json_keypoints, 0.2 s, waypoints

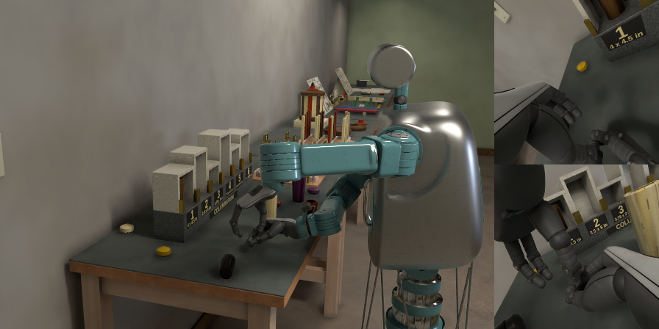R 463 199 30, 59 71 -39, 77 -64 2, 0, tips 15 44 124, 21 52 125, 5 50 125. L 471 207 67, 0 0 -100, -78 -62 0, 48, tips 15 -16 124, 21 -79 125, 4 -78 125. Base. Camera 42 1526 612, 31 -92 -25, -95 -32 1
{"right": {"points": [392.1, 114.4, 76.4, 455.6, 205.5, 29.6, 471.0, 192.7, 30.0], "thumb": [14.8, 43.6, 124.0], "index": [20.9, 52.2, 125.3], "middle": [4.6, 49.9, 124.8]}, "left": {"points": [470.8, 206.9, 186.6, 444.1, 185.9, 66.6, 497.0, 227.8, 66.5], "thumb": [15.3, -15.9, 124.0], "index": [21.1, -78.5, 125.3], "middle": [3.9, -78.3, 125.1]}, "base": [0.0, 0.0, 0.000]}

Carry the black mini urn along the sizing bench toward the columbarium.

{"right": {"points": [371.3, 114.4, 89.9, 434.4, 205.4, 42.7, 449.8, 192.7, 42.9], "thumb": [15.8, 46.6, 123.0], "index": [20.9, 50.2, 124.3], "middle": [4.4, 49.4, 124.1]}, "left": {"points": [471.0, 207.2, 210.6, 443.2, 185.9, 90.7, 497.8, 227.9, 90.4], "thumb": [14.9, -15.8, 124.0], "index": [21.5, -78.0, 125.2], "middle": [3.7, -78.4, 125.6]}}
